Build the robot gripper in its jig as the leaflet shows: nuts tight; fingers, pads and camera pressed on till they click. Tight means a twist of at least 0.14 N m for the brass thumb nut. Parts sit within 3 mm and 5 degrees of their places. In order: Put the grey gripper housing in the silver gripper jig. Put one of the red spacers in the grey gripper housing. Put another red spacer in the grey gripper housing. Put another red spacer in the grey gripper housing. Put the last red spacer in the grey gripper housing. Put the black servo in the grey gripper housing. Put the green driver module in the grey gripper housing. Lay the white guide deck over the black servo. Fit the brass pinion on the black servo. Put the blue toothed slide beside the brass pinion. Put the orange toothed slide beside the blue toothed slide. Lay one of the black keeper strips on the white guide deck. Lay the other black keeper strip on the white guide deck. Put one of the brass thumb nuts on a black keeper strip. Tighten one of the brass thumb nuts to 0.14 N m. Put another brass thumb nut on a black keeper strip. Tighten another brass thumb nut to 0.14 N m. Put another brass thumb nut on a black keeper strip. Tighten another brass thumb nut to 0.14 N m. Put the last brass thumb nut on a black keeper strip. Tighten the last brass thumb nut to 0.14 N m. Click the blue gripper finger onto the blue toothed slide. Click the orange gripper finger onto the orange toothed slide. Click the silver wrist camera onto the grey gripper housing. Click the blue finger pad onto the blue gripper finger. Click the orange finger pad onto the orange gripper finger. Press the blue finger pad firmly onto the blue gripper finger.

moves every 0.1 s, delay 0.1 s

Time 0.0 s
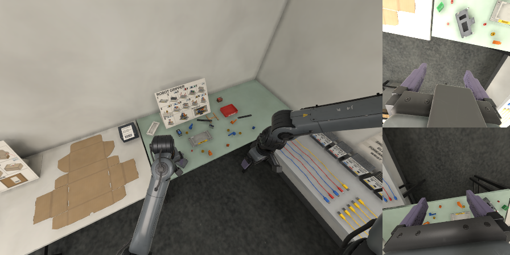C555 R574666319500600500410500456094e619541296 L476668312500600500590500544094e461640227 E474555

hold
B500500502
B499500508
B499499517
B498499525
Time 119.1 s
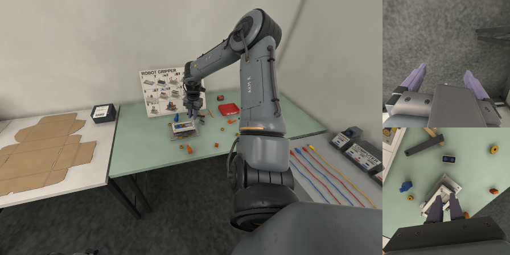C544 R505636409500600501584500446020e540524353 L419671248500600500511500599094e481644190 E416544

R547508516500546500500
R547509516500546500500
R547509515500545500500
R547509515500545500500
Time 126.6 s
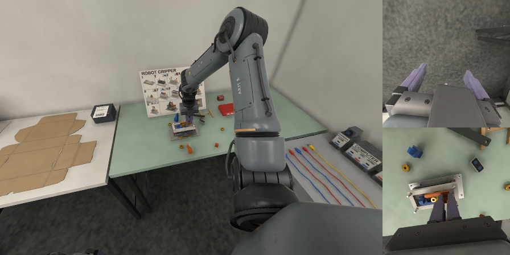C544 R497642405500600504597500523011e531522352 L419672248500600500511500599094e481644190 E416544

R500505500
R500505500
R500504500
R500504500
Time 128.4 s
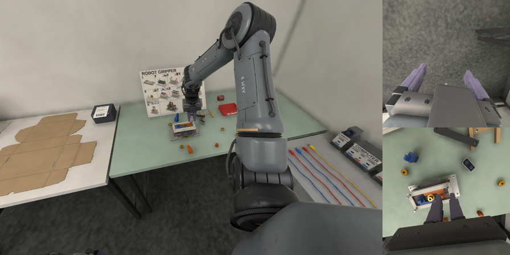C544 R502637407499600503599500511020e535520350 L418671248500600500511500599094e482644190 E416544

R550506518499529500500
R550508518499529501500
R550508518500529501500
R550508518500529500500
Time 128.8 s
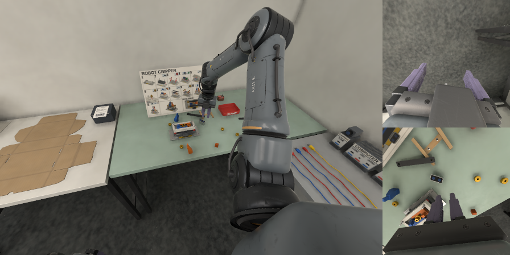C544 R524638415499600502595501468020e547523352 L419671248500600500511500599094e482644190 E416544

R550509519499530500500
R550508519499530500500
R550508518500529500500
R550508518500529500500
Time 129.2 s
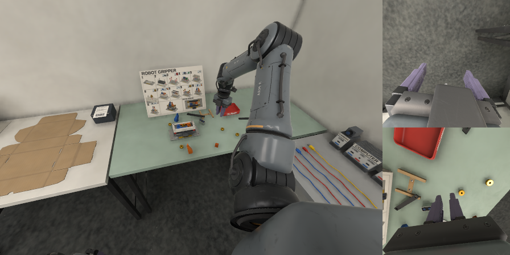C544 R547642423499600501570501429020e556531355 L419671248500600500511500599094e482644190 E416544

R550508518499529500500
R550508519500529499500
R547511518500527499500
R541515515500524500500
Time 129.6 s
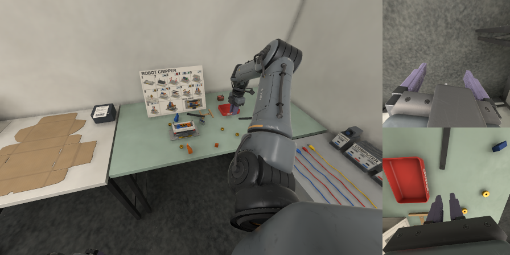C544 R569646431500600500532500405020e563541358 L419672248500600500511500599094e482644190 E416544

R530517511500518500500
R517518506500509499500
R506514503500504499500
R501506501
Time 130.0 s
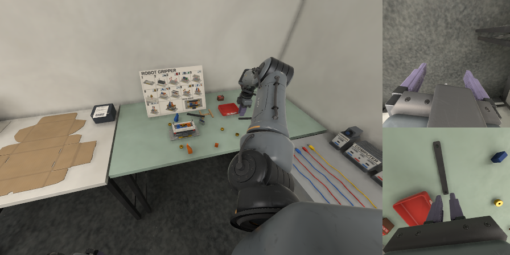C544 R583653436500600500505500400020e565554362 L419672248500600500511500599094e481644190 E416544

hold
hold
hold
hold
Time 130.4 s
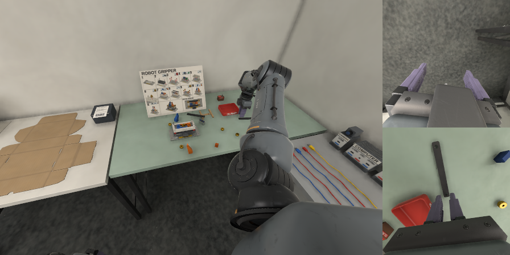C544 R583654436500600500503500400020e565555362 L419672248500600500511500599094e482644190 E416544

R500500500501500500512
hold
hold
hold
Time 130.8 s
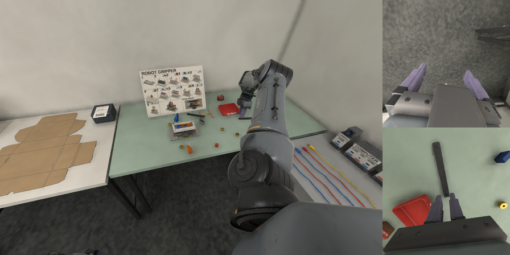C544 R583654436500600501503501400020e566555362 L419672248500600500511500599094e481644190 E416544

hold
hold
R500501500
R501508500
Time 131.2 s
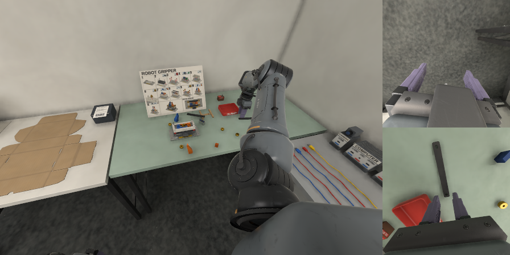C544 R583654436500600501503501400032e566555362 L419672248500600500511500599094e481644190 E416544

R501515500
R500517500
R501515500
R500509500
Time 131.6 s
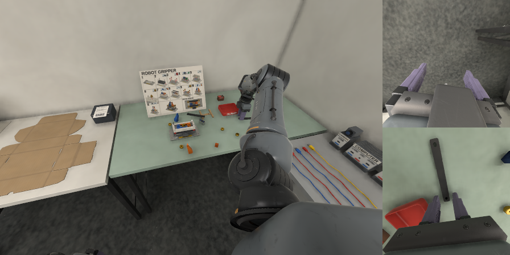C544 R584661436500600500503500400032e566558363 L419672248500600500511500599094e481644190 E416544

hold
hold
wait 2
R501500500500500500468
hold
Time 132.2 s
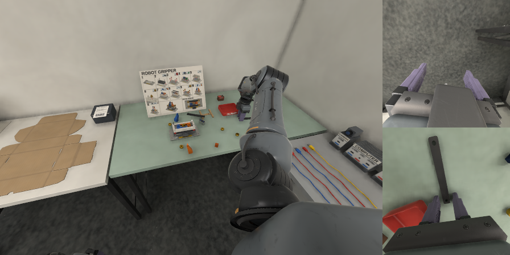C544 R584662436500600500503500400032e566560363 L419672248500600500511500599094e481644190 E416544

hold
hold
hold
hold
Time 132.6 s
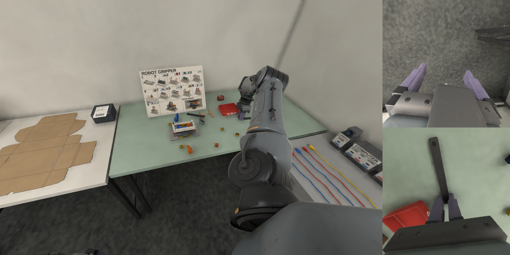C544 R584662436500600500503500400015e566560363 L419672248500600500511500599094e482644190 E416544

R494496499
R486489496500499500500
R474484493
R461484489499498500500
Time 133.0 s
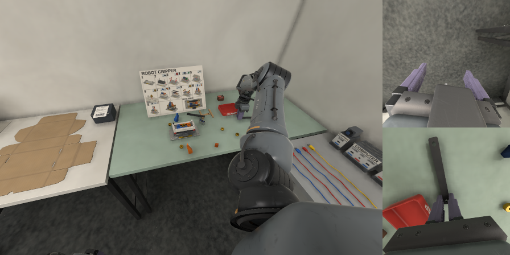C544 R579659435500600501504501400015e566557362 L419672248500600500511500599094e481644190 E416544

R452485486499497500500
R449486486500497501500
R449487486500497501500
R450487485
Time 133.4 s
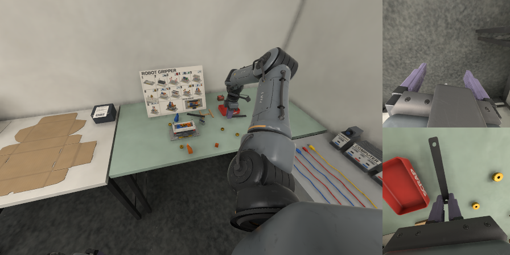C544 R558652429500600501508501400015e564546360 L419672248500600500511500599094e482644190 E416544

R450486485499498500500e489486498
R449486486499497500500e487488499
R449487486500497500500
R449487485500497500500
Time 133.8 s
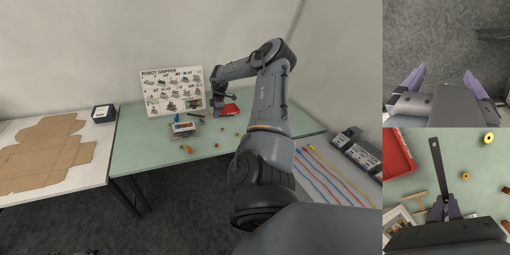C544 R535646423500600501512501401015e560540359 L419672248500600500511500599094e481644190 E416544

R449487485
R449488485500498500500
R449489486500497500500
R449491486499497500500
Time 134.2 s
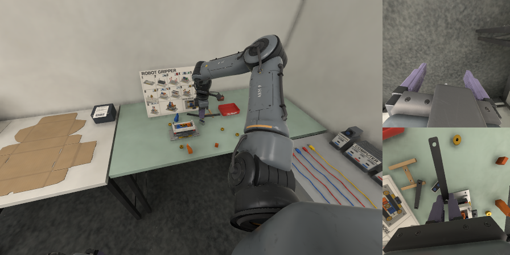C544 R512640416500600501516501401015e554538359 L419672248500600500511500599094e481644190 E416544

R448493485499497500500
R448495485500497500500
R450498486500497500500e473507505
R453501486500498501500e471506504
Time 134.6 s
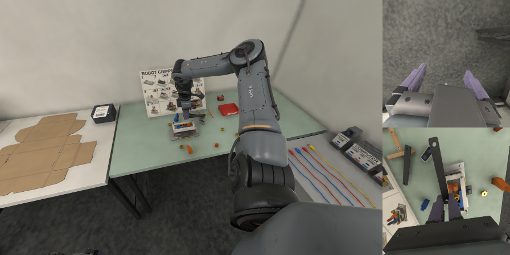C544 R489637410501600500521500402015e544541363 L419672248500600500511500599094e481644190 E416544

R461504489500498501500e476507503
R475507493
R487506497
R495503499
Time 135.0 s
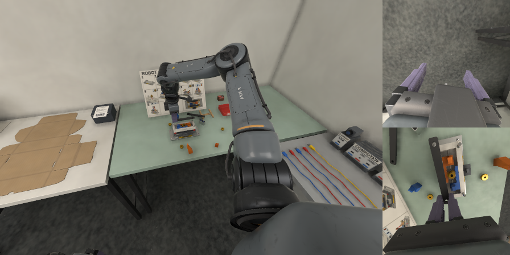C544 R475640406500600500523500403015e533544364 L419671248500600500511500599094e482644190 E416544

hold
hold
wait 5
R501502501
hold
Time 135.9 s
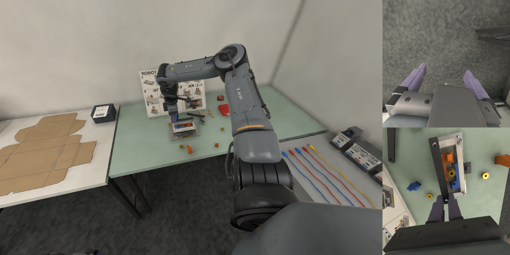C544 R474640406500600500523500403015e532544364 L419671248500600500511500599094e481644190 E416544

hold
R500501500
R500503500
R500505500
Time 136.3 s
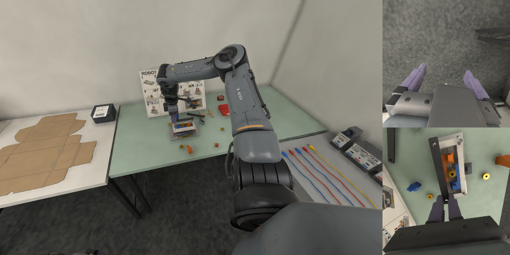C544 R474641406500600500523500403015e532545365 L419671248500600500511500599094e481644190 E416544

R500505500
R500504500
R500505500
R500505500
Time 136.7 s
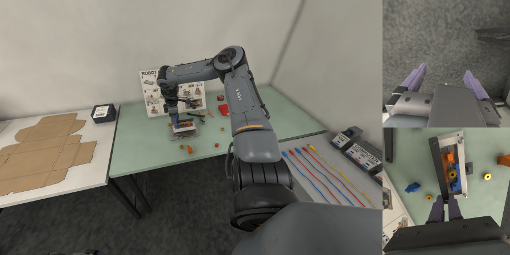C544 R474643406500600500523500403015e532546365 L419671248500600500511500599094e482644190 E416544

R500504500
R500504500
R500505500
R500504500
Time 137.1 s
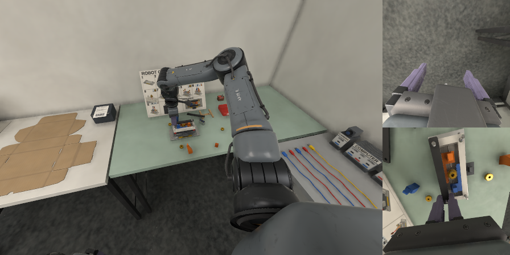C544 R474645406500600500523500403015e532547365 L419671248500600500511500599094e481644190 E416544

R501504500
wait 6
R501500500
R501497500
R500493500
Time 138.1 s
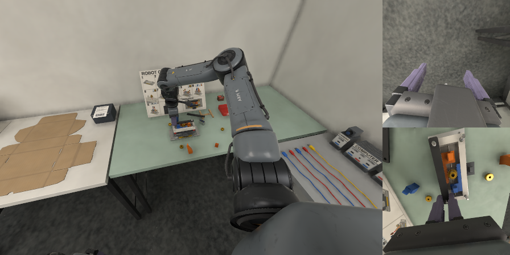C544 R474645406500600500523500403015e532547365 L419672248500600500511500599094e482644190 E416544

R500490500
R500490500
R500492500
R500496500
